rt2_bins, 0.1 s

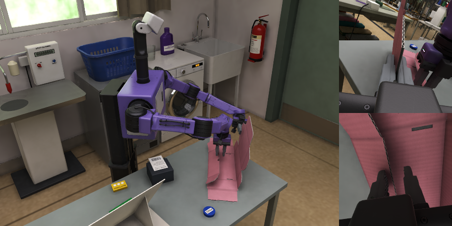R 452 55 848, -4 0 -100, 100 3 -4, 28. L 569 146 945, 3 -100 -1, -98 -3 18, 6. Base. Camera 400 -1347 1889, -15 86 -49, 99 15 -3

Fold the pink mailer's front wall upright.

0 128 128 128 128 128 128 184 128 128 128 128 128 128 243 128 128 128
